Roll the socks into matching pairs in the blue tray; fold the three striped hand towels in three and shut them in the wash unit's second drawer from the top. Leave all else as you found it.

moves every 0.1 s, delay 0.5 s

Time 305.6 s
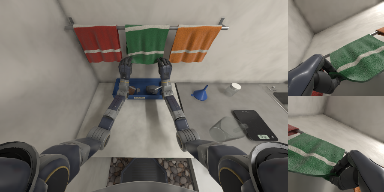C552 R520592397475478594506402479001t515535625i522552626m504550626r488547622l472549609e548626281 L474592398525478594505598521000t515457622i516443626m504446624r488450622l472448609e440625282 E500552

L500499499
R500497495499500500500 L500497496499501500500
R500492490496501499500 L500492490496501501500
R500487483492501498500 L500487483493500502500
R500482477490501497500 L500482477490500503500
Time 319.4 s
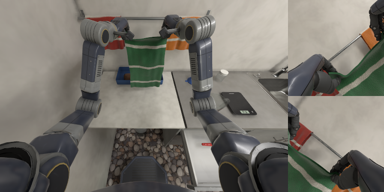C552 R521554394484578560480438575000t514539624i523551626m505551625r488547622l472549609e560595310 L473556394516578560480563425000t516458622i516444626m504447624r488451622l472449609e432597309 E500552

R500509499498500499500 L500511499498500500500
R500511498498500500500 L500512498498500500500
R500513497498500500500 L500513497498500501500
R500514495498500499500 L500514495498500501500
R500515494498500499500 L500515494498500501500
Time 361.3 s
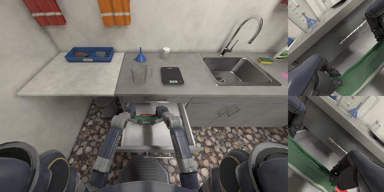C552 R520669336492599514482484597001t517534625i522550626m502549626r487547622l472549609e542633227 L476669335508599514482515403002t516465625i521449626m505449626r488453622l472451610e445634229 E500552

hold
L500498499
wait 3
R500503499 L500504499
R500508499 L500508499
R500513499 L500513499
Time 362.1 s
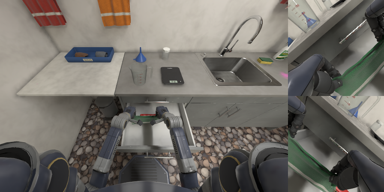C552 R520669336492599514482485597001t517534625i522550626m502549625r487547622l472549609e542634228 L476669335508599514482515403002t516465625i521449626m505449626r488453622l472451610e445634229 E500552

R500515498 L500516498
R500517497 L500517497
R500518496 L500517496
R500517495 L500517495
R500516494 L500516494
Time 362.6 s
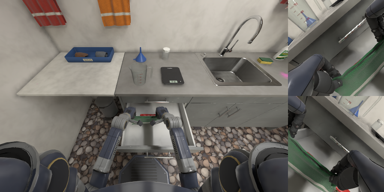C552 R520671336492599514482485597001t517534625i522550626m502549625r487547622l472549609e542634227 L476671335508599514482515403002t516465625i521449626m505449626r488453622l472451610e445634229 E500552

R500515493e493497493 L499515493
R500515491e493497492 L499515491
R501514490 L500514490e507497491
R500513489 L500514489
R500513489 L500513489
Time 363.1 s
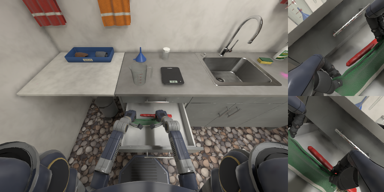C552 R520681334492599514482485597001t517534625i522550626m502549625r487547622l472549609e541633225 L476681334508599514482515403002t516465625i521449626m505449626r488453622l472451610e446633227 E500552

R500514489 L500513488499500500500
R500513489 L500513488
R500513488 L500513488499500501500
R500513487499500499500 L500513487
R500512487 L500512487
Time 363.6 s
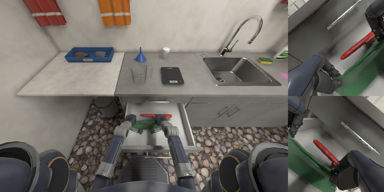C552 R520689329492599514482485597001t517534625i522550626m502549625r487547622l472549609e539631221 L476689329508599514482515403002t516465625i521449626m505449626r488453622l472451610e448632222 E500552

R500511488499500500500 L500511488499500500500
R500510488499500500500 L500510489
R501510489 L500510489499500500500
R500510490499500500500 L499510489
R500509490498500500500 L499509490499500500500
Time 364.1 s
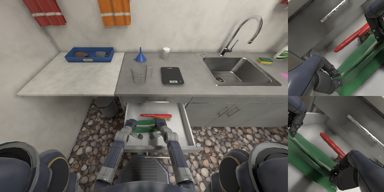C552 R520697322493599513482486597001t517534625i522550626m502549625r487547622l472549609e537629217 L476697322507599513482514403002t516465625i521449626m505449626r488453622l472451610e450630217 E500552

R500508490 L500508490498500501500
R500507491499500499500 L500507491
R500506492499500499500 L500506492499500500500
R500505493 L500505493
R500505494499500500500 L500505495498500500500
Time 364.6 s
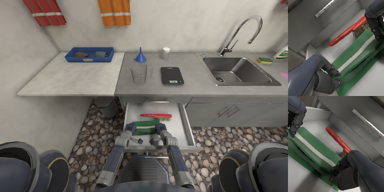C552 R520703317492599511482488598001t517534625i522550626m502549625r487547622l472549609e538628214 L475702317507599511482512402002t516465625i521449626m505449626r488453622l472451610e450629215 E500552

L500504496
hold
hold
hold
R500501498 L499501498500500500500
